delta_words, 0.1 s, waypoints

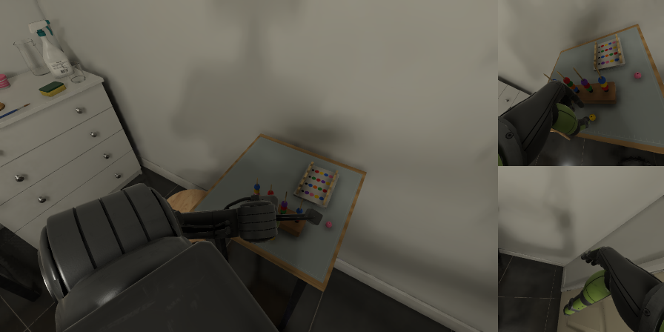R 513 241 -12, 0 100 0, 78 0 62, 96, tips 15 -12 123, 21 106 124, 4 106 125, -13 107 122, -28 104 102. L 62 562 328, 15 99 -1, -4 -1 -100, 11, tips 15 -29 124, 16 -66 125, 6 -43 73, -10 -40 65, -21 -39 59. Base. Head 51 46. Camera 636, 0 72 70, 100 0 0

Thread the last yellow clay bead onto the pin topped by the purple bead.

R right 0 L down 25 near 7 ccw 9 open 6t500504501i499497501m500500501r500500501l500500501 B500500500 E495500
